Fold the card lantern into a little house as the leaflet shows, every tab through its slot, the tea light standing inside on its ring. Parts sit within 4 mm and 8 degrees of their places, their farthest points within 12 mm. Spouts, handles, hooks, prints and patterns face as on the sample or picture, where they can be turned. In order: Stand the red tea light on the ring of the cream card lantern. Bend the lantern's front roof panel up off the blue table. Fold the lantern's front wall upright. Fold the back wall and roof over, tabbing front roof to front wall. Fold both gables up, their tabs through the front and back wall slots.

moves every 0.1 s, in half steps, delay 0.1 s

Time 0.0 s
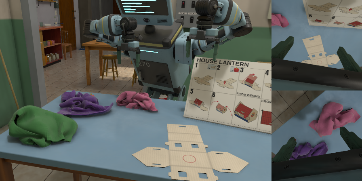C519 R488572558500600500584501445110e431528607 L571549504500600499584499446110e630514550

hold
R500496500 L500496500
R500484500e500508494 L500484500e500480506
R501468502e501508491 L501468502e499460509
R501456502498500501500e503496492 L501454502498500501500e498448512
R500448500e507486495 L501448502e496446512
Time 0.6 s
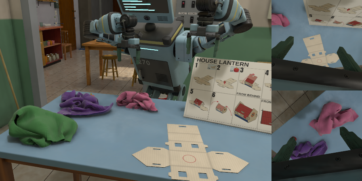C519 R488566558499600500584500445110e431528606 L572543504500600499584499446110e630507552

R500448500e509478496 L500446500e496446510
R500454500e508474499 L500454500e497450508
R500458500e506474500 L500460500e499452507
R500458500e507472501 L500460500e499452509
R500460500e508470503 L501458502e499452509
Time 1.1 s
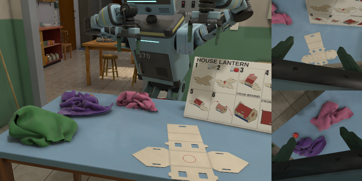C519 R488554558499600500584500445110e433523605 L572531504500600498584499446110e629496554

R500460500498500501500e508470503 L501458502498500501500e499452509
R500460500e508472503 L500460500e499452509
R501460502e510472504 L500462500e499452507
R500464500e511472506 L500462500e498450505
R500466500502500499500e512472508 L499464498e496446506
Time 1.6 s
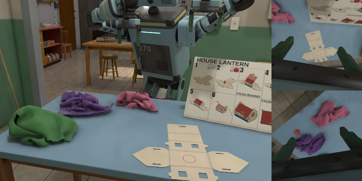C519 R488543558499600499584500445110e435515606 L572520504499600497584499446110e628483556

R499474498e513478510 L498472496502500499500e493448505
R499490498502500499500e510498504 L498490496e494466500
R499502498502500499500e508514499 L498502496502500499500
R499506498
hold
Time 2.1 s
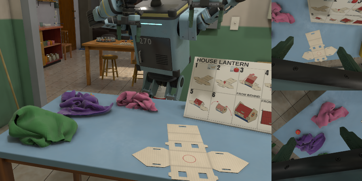C519 R488539558500600501584501445110e437513608 L571516503500600499584499445110e627473557

L501496502
L501498502500500500500
R498502501498498501460 L498502501498500501470
R495512498492490501460e483492511 L493508499490502502500
R489528494484480502460e468484522 L489516494476504504500
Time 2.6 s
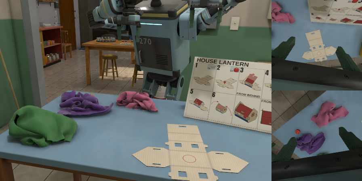C519 R488541558499600498585500448092e436513608 L571517503500600496584498445089e628473557

R482546492474466504470e453490533 L485526489458508504500
R476558490468456507500e446516538 L489530485447512503500
R473562487463448511500e445534540 L497524477438514498500
R470558484459446517500e447542544 L508514473436516492500
R467552483459446521500e451552544 L520506470438520487500
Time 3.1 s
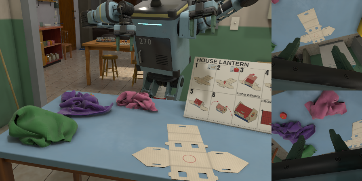C519 R481555555498595468599498487062e423517618 L570524498498587450577470444080e639480562

R468542481458446524500 L528496469441522483500
R468534481460446528500 L533488471444524480500
R469524483460450530500 L529484475449524476500
R474516489468460526500 L518486482462522477500
R479510491475470523500 L511488485473520481500e526580496
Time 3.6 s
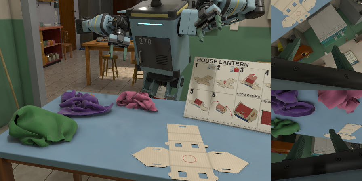C519 R474564550499579438594522527062e414526629 L576522492496557418558435451080e650493564

R481506491478474520500 L505488487473520483500e525578498
R479506491474470526500 L500490489473526481500e521520524
R474502494469464535500 L492482490468532476500e521466545
R470502495465460541500 L485484495465538473500e520458552
R470494495460456545500 L474482500462546472500e516466550
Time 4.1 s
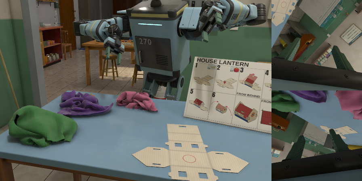C519 R467565548503558418569558544062e406529642 L576517489481533408528412463080e657500571

R471496497460456549500 L464486506462550472500
R474492500461458553500 L456484514461554473500
R476492504462460555500 L451486523461554475500
R479492507463458557500e484502550 L450486532460552478500
R480494510464458558500e488502548 L450488540459552480500
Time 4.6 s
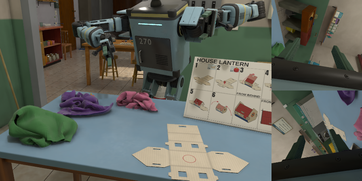C519 R461564548516533407520591536062e401532654 L566514492447512416495401489080e659498578

R485496511464460558500e491506545 L453490548460552482500
R488500514467462555500e495512539 L459492547463548483500
R493504514472466548500e496516532 L468498544469538487500
R494504511476468542500e498518527 L473500539475532491500
R496502510478470540500e501522523 L479498537478530494500
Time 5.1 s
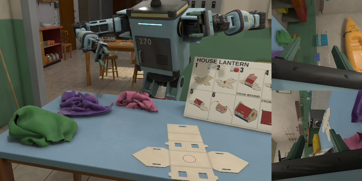C519 R458564552536518409464593505062e399534665 L555513504418499443483405526080e663510580

R496506510479472539500e502528521 L482500534480528493500
R496510512479472539500 L480504536481526495500e500546494
R495512515477466544500 L481508547476532495500e498540494
R494516516474462552500 L480512560472540494500
R491526515474458556500 L477524570471548493500
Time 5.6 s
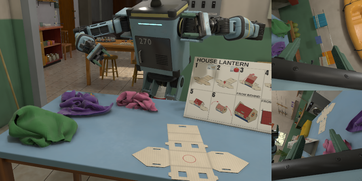C519 R457566555555519419435570472062e400542671 L550514515405495469488414549080e663524578

R490526513476456556500 L471532577472552490500
R488534512478456557500 L466548575474552485500
R485540511480454560500 L459562573474552480500
R482546510482452562500 L452576561472546475500
R481552506485450563500 L447586550470540469500
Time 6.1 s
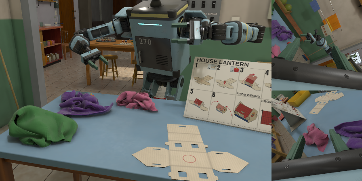C519 R453576559570541442432516429062e401547666 L539529536402509518507431572080e658525567

R476556506488448564500 L446594538466534464500
R474558504490448565500 L450598525460528462500
R473560503490448565500 L454596515458524461500
R470560502492448564500 L461590505458524461500e436476436
R468560500494446563500 L469588498457524459500e429468439
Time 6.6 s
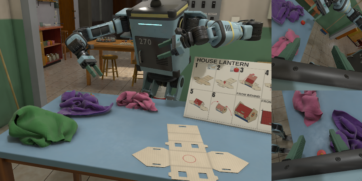C519 R446590560560572466471480406062e403543656 L527552542417546532509454589080e646521552

R464558498498446562500 L475584491456524458500e429464443
R465556499501444560500 L480580489456526456500
R467548503505444559500 L484574483457530453500
R470530502508444555500 L484560478458532450500
R476528504511446552500 L486556478459534448500e376450458
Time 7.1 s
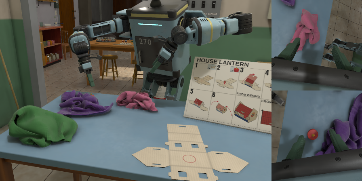C519 R437605560520598491539484409062e409537638 L521575539457588521523488597080e619510534

R482518503512460538500 L487540475461534449500
R489510505508474525500 L487528475466532449500
R495508504505486513500 L490518480475526461500
L493508488482518473500
R500500500 L498502494492508486500
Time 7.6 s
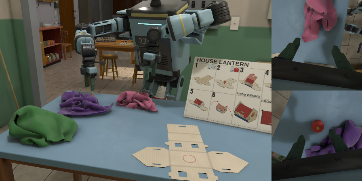C519 R434608561500600500561500421062e412535632 L517582533498600501546500589080e591501529

hold
L502500499500500500500
L500500500
R500502500500500500489
R504508498
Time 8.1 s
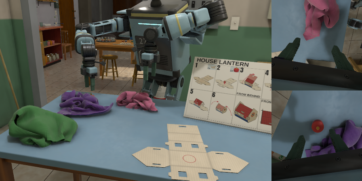C519 R434608561500600500560500420056e412535632 L517582533500600500547500589080e589501529

R507516497
R508532499
R506546500
R504550498
R501542497
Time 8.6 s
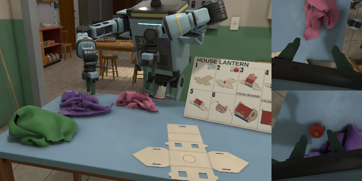C519 R435616560500600500560500420051e414538631 L517582533500600500547500589080e589501529

R500530500
R500518500
R500510500
hold
R500500500
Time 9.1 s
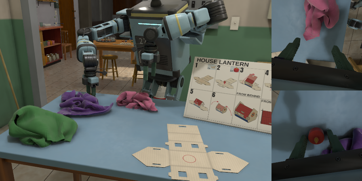C519 R435622560500600500560500420051e415542630 L517582533500600500547500589080e590501529

hold
R500498500500500500497
R500500500500500500496
R500500500
R500500500500500500497
hold
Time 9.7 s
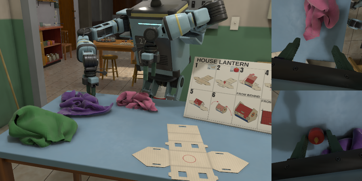C519 R435622560500600500561500420044e415542630 L517582533500600500547500589080e590501529

R500500500500500500497
hold
R500500500500500500497
hold
R500500500500500500497
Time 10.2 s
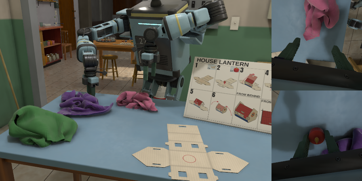C519 R435622560500600500561500420036e415542630 L517582533500600500547500589080e590501529

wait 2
R500482500500504500500
R502460499500512500500
R506430498500538500496
R510412498500566500509
R519404494499578498500e492450497
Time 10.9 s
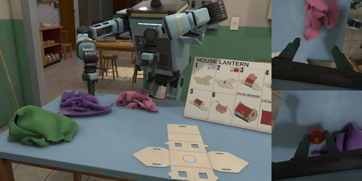C519 R436611560500600500544500410036e413536631 L517582533500600500547500589080e590501529

R529414492499576498500
R530438490502558499500
R524462490502538499500
R513482495500520500500
hold
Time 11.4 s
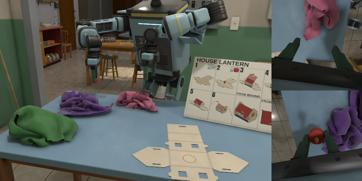C519 R442594558500600500492500400037e414529628 L518582533500600500546500589080e590501529

hold
hold
hold
B506502505
B516505513
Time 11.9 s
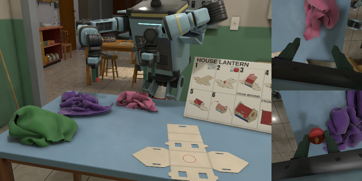C519 R443594557500600499491499400037e414529629 L518582533500600500546500589080e590501529

B528509522
B540512529
B549515536
B555518542
B559520546
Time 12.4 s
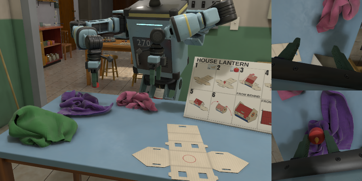C519 R449594524500600499503499400037e412529591 L526582509500600500536500593080e598501514

B562521548
B562521549
B559520546
B555518543
B549516537
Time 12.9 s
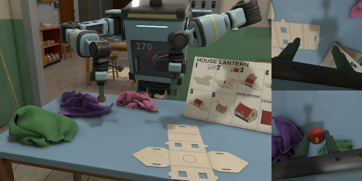C519 R466594477500600500521500402037e418529537 L544582475500600500519500598080e615501493

B541513532
B530510524
B519506515
hold
hold
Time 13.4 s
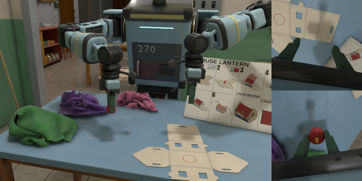C519 R476594457500600500528500404037e423529514 L555582461500600500511500599080e623501485

hold
hold
hold
hold
hold
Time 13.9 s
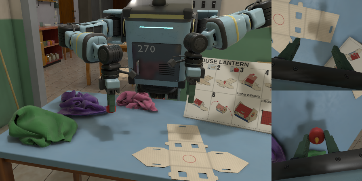C519 R476594458500600500528500404037e423529514 L554582462500600500511500599080e623501485

hold
hold
hold
L496516500
L492536501
L487564501500498500500
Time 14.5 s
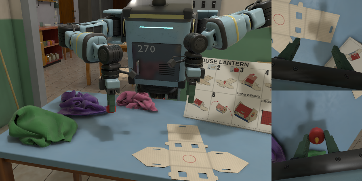C519 R476594458500600499528499404037e423529514 L554583462500600500511500599080e622501484

L483584501
L483596501500496500500
L483596501e466548482
L487594501e468546485
L489588500499498503500e471548488
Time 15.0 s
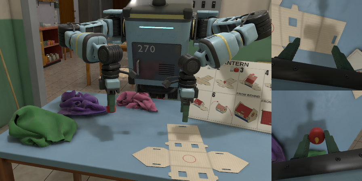C519 R476594458500600500528500404037e423529514 L550607462500600500509500600080e613515479

L494572500
L496552502500498500500
L498528501
L500518500
L500514500
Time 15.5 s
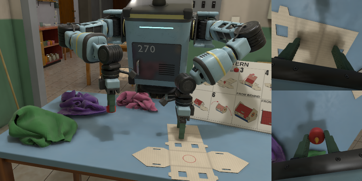C519 R476594458500600499528499404037e423529514 L548621462500600500508500600080e609523477

L498512501
L493510505
L485512511
L469512524501498502500
L453512537501496502500
